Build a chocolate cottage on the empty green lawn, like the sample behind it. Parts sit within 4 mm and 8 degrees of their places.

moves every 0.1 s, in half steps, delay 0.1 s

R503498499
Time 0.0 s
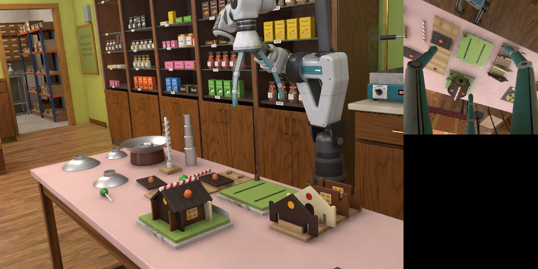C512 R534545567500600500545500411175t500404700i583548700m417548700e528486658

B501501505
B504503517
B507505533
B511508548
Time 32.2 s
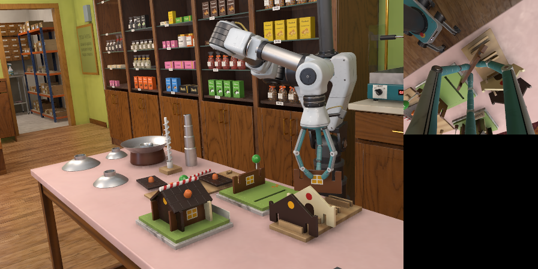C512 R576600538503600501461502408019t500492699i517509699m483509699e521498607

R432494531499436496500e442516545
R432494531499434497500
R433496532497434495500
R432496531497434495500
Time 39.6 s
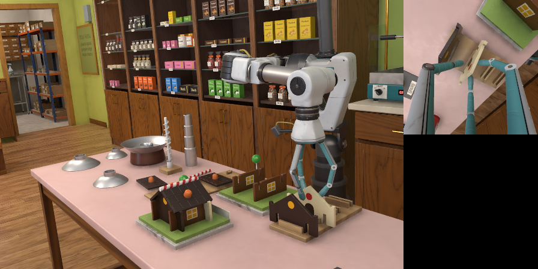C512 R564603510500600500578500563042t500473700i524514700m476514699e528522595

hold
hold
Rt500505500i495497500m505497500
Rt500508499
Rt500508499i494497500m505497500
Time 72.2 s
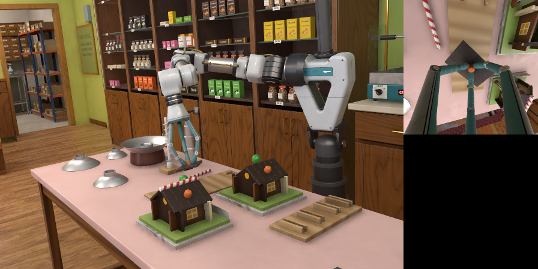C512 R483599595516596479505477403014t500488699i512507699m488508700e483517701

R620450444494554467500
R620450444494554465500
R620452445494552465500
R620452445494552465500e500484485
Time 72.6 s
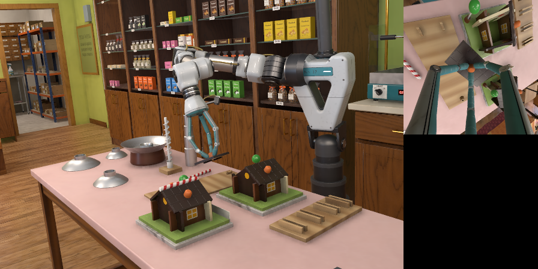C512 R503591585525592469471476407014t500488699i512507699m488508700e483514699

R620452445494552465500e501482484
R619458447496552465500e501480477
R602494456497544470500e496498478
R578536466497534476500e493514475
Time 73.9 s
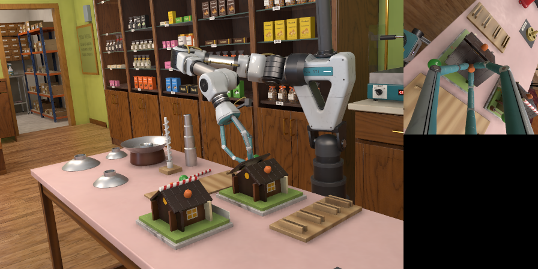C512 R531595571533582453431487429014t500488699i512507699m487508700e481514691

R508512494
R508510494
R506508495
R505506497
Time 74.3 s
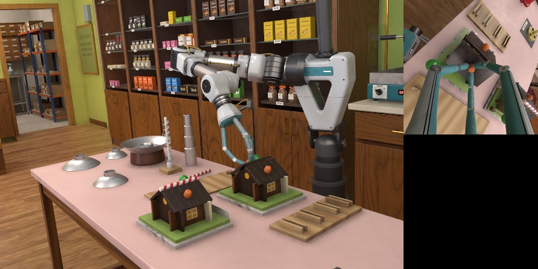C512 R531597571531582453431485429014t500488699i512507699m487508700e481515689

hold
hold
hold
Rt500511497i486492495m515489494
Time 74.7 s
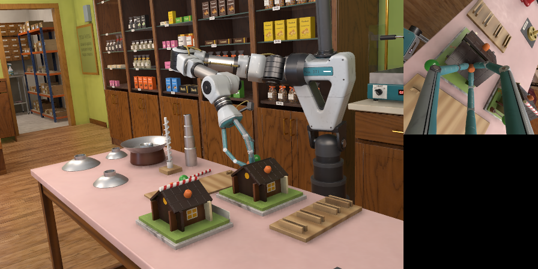C512 R532597570531582452431485429014t500488699i512508699m488508700e481515689

Rt500504499i495497498m505496498
Rt500499500i501500500m499500500
Rt500499500i501501500m499501500
Rt500498500i501501500m499501500
Rt500498500i502501500m499501500
Rt500494500i505502500m495503500
Rt500490500i506503500m493504500
Rt500490500
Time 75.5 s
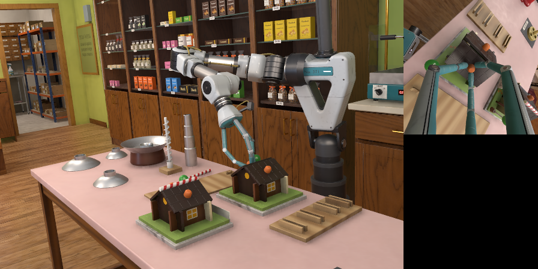C512 R532597570531582452431485429023t500484699i516510699m484510700e481515689

Rt500493500m498501500
Rm500499500
Rt500501500i497498499m503498499
Rt500508498i491494497m510494497
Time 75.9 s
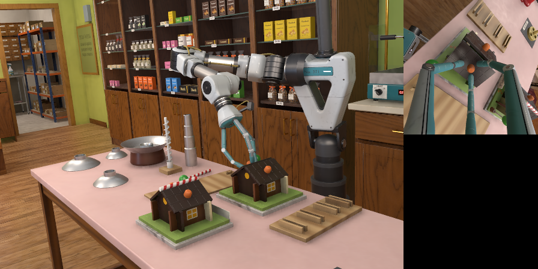C512 R532598570531582452431485429036t500474699i520512699m479513700e481515689

Rt500514497i484491495m516491495
Rt500514496i485491494m516491494
Rt500495502i509506503m493505502
Rt500491503i511507504m491506503
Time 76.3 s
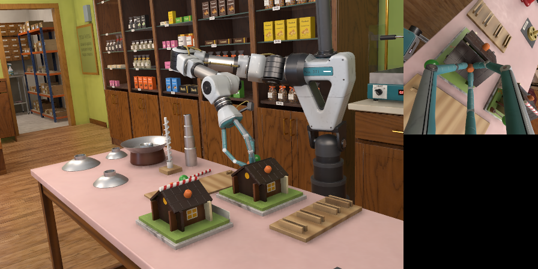C512 R532598570531582452431485429016t500485697i511506697m487507697e481515689

R501488504t500491503i512508504m490506503
R497470510t500497501i504503501m497502501
R486466525502490507500m501499500
R469478547503474518500t500501499i498498499m502499499
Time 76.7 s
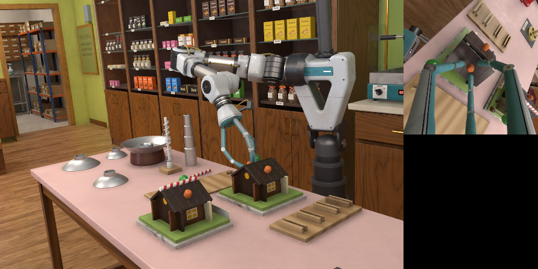C512 R531596571531582452431485429038t500476700i523513701m478513700e481515690

R454500565506458529500i498498499m502499499e508496547
R447514576506448535500t500501500
R446522579507444538500
R446524579507442538500
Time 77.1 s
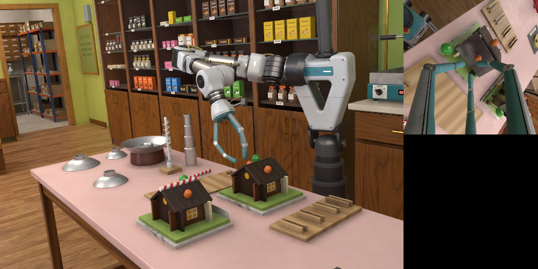C512 R524595580529587460448478417034t500477699i520511699m480511699e482514697

R448526580507442538500
R446524579507442538500
R446526579508440536500e511516545
R446526579511440531500
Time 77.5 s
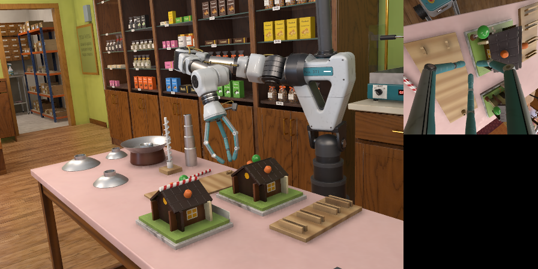C512 R515600594521593471483474405033t500477700i520511699m480511699e484517704

R446526579512438527500
R446526579516438524500
R446526579516436524500
R446526579518438524500
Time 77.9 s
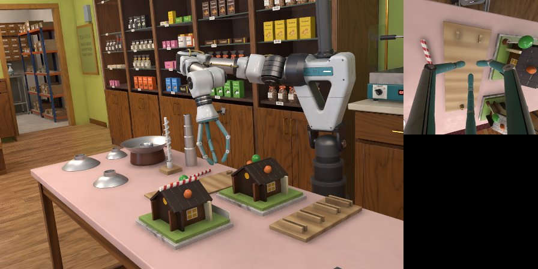C512 R505605608514597482520480404033t500477700i520511699m480512699e485520711

R446526579518438524500
R446528579518438522500
R456532568515446519500
R471538545510464514500
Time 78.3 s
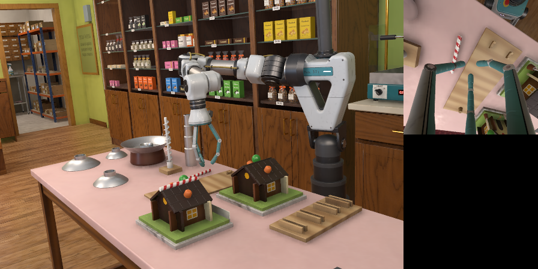C512 R494610622505600494555493417033t500477700i520511699m480511699e487524717

R486534523504480508500
R495522509
Re501518504
hold
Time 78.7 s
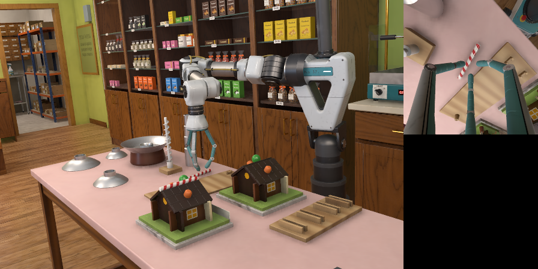C512 R490616628500600499568499427033t500477700i520511699m480512699e488527719

hold
hold
hold
R504512501
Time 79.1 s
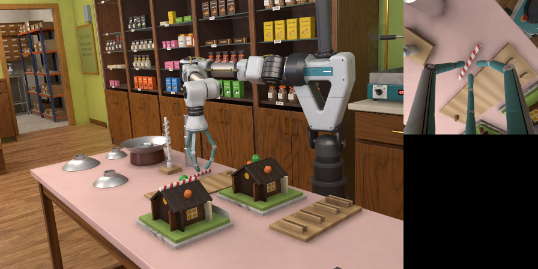C512 R490616628500600499568499427033t500477700i520511699m480512699e488528719

R504524501
R504534501502500501500
R502532501
R502522501
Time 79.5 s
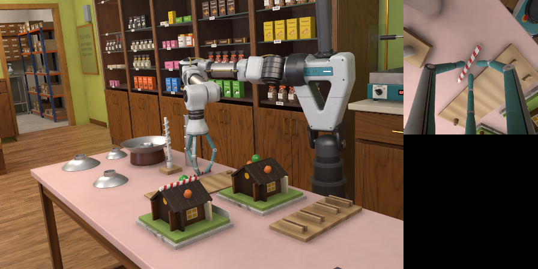C512 R490620628500600499568500427033t500477700i520511699m480512699e487528719

hold
hold
hold
Rt500503500i498499500m502499500
Rt500505500i496498500m504498500
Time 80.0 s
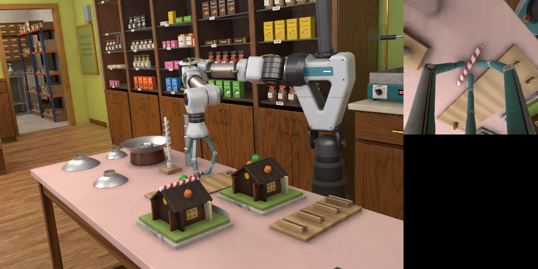C512 R490622628499600500568500427033t500477700i520511699m480511699e487529718

Rt500505500m504498500
Rt500505500i496498500m504498500
Rt500505500i496498500m504498500
Rt500505500i496498500m504498500
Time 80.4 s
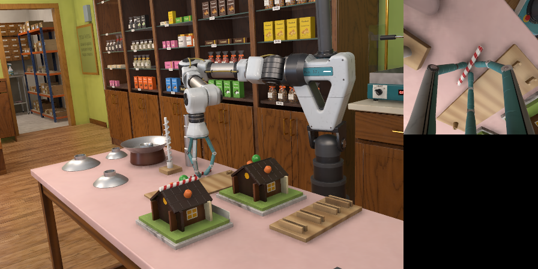C512 R490622628499600500568500427022t500484700i515509699m485509699e487529718

Rt500505500i496498500m504497500
Rt500500499i496498500m504497500
Ri501500500m504497500
Rm505496500
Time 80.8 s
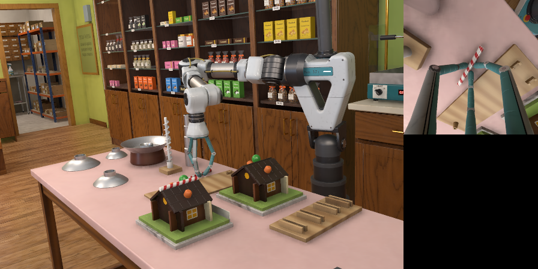C512 R490622628499600500568500427016t500485700i512508700m489507700e487529718

Rt500503499i497498499m502498499
Rt500507498i491494497m506496497
Rt500511497i486492495m511493495
Rt500512497i489492496m511492495
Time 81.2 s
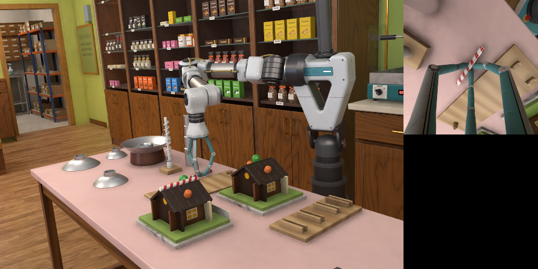C512 R490622628499600500568500427011t500485699i508506698m492506699e487529718

Rt500512496i495493497m508492496
Rt500511497i497492498m506491497
hold
Ri497491498
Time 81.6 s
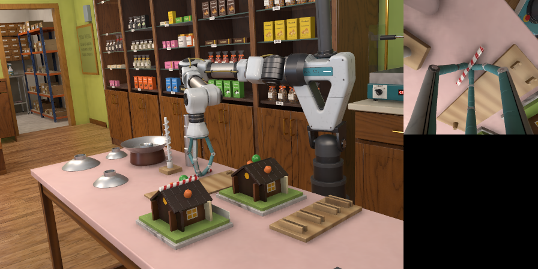C512 R490622628499600500568500427007t500486699i506506698m494505698e487529718

hold
Rm505490497
hold
R504486499t500511496i498491498m504490497
R506464495
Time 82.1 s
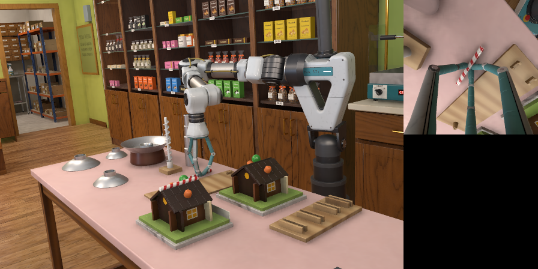C512 R490622628499600500568500427007t500485699i506505698m494505698e487529718

R517440480i491494496m509494495
R533426456500502500500
R554424429500504500500
R567432408500506500500
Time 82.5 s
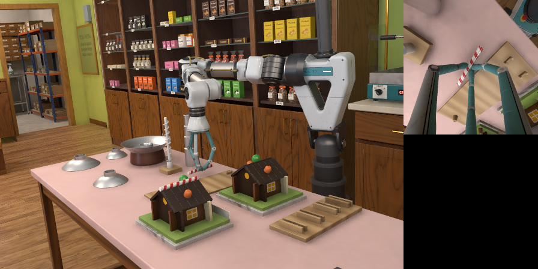C512 R492615626499600499568500427007t500486699i506505698m496505697e486527716

R576440398500506500500
R580444393500506500500
R582446392501506498500
R582446392501506498500e497442371
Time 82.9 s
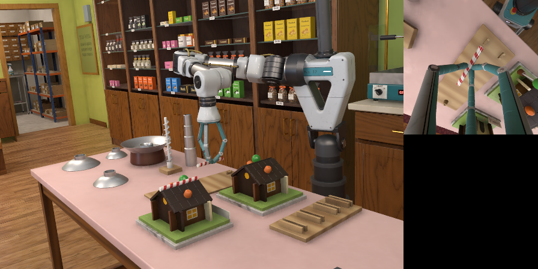C512 R503605610499600500565500424007t500486699i505505698m496505697e482518698

R582446392501506498500e505444370
R580446393500506500500e514444375
R582446394500506500500e521448379
R582448394501506498500
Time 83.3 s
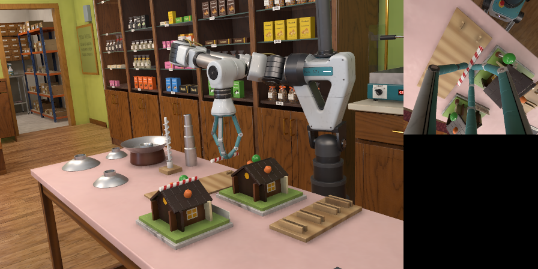C512 R516596592499600500563501422006t500486699i505505698m496505697e482508675

R580446391501506498500
R580446391499506497500
R579454397498506499500e544470392
R574470404498506499500e547478397
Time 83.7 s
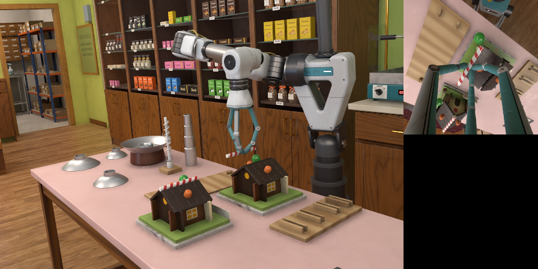C512 R528588574500600501560501420006t500486699i505505698m496505697e488500654

R559496424e536494419
R538524453e519512447
R517534480e504520474
R505526497
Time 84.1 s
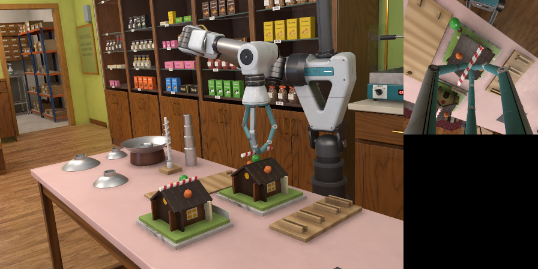C512 R539586561500600501558501418006t500486699i505505698m496505697e495498639

hold
hold
hold
hold
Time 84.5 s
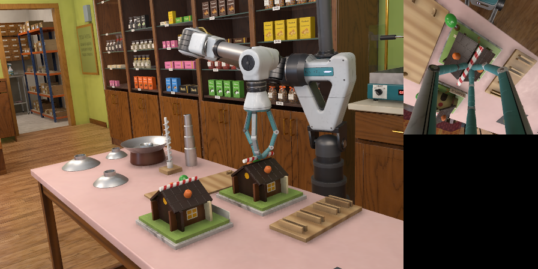C512 R539589560500600500558500418006t500486699i505505698m496505697e494499638

R505508504
R506518506
R506520506
R505516504
hold
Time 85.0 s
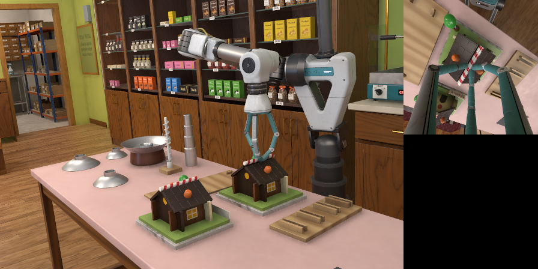C512 R539592561500600500558500418006t500486699i505505698m496505697e494501638

hold
hold
Rt500509497i494494497m505494497
Rt500501499i503499500m497499500
Rt500493501i512505502m487505502
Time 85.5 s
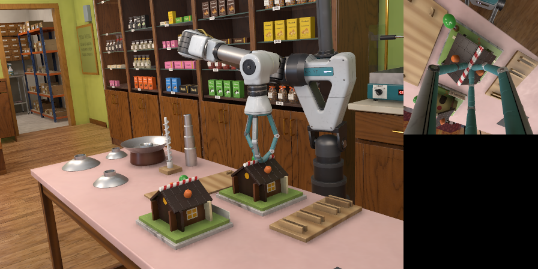C512 R539593561500600500558500418007t500486699i505505697m496505697e494501638

Rt500491500i516507502m484507502
Rt500491501i515507502m484507502
Rt500496500i507503501m493503501
Ri501500500m499501500
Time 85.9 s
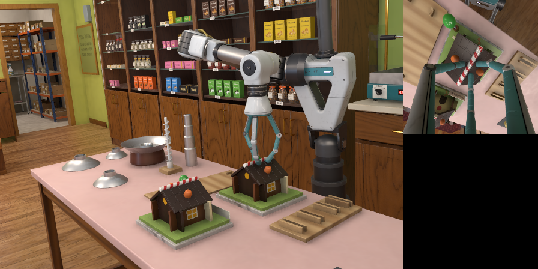C512 R539593561500600500558500418035t500476699i520512699m480512699e494501638

Rt500501500
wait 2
R502478501t500493500i505503500m495503500
R504454501t500488500i510506500m490505500
R504422499t500485500i513508500m487507500e508466513
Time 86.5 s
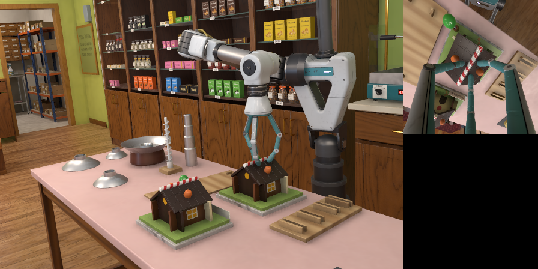C512 R539593561500600500558500418040t500474700i523513699m477513699e494501638

R504400499e513452519
R503388499
R504388501
R502404501
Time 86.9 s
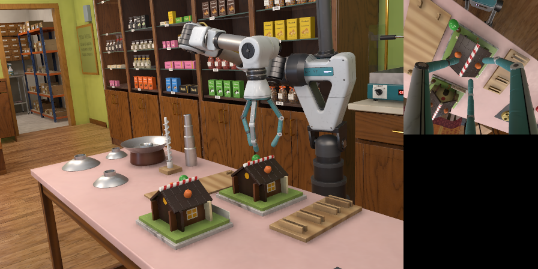C512 R540578561500600500558500418069t500459699i535520699m465520699e496494641

R504424501
R504452501
R504476501
hold
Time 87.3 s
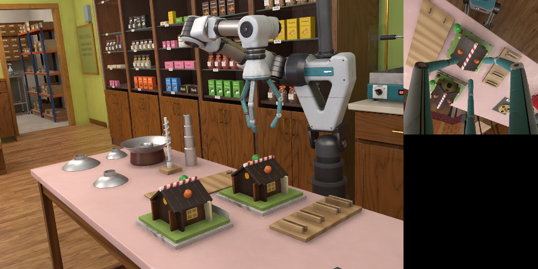C512 R540565561500600500558500418069t500459699i535521699m465520699e497489642

hold
hold
hold
hold
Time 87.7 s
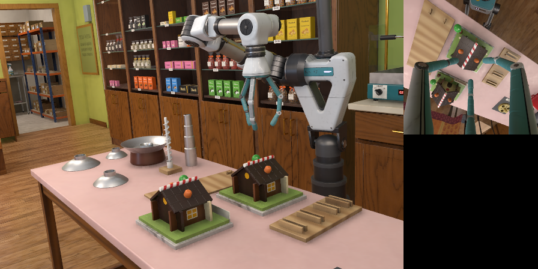C512 R540564561500600500558500418069t500459699i535521699m465520699e498489642

hold
hold
hold
hold
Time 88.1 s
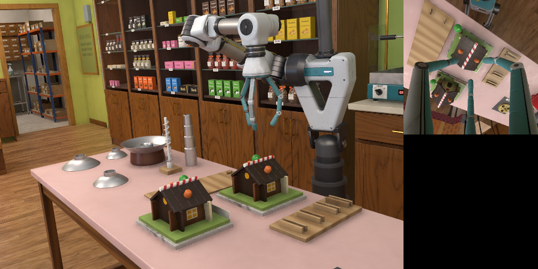C512 R540564561500600500558500418069t500459699i535521699m465520699e498489642

hold
hold
hold
hold
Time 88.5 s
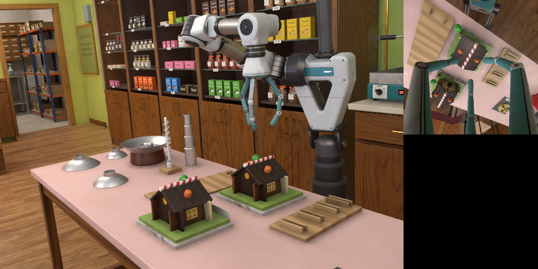C512 R540564561500600500558500418069t500459699i535521699m465520699e498489642

done
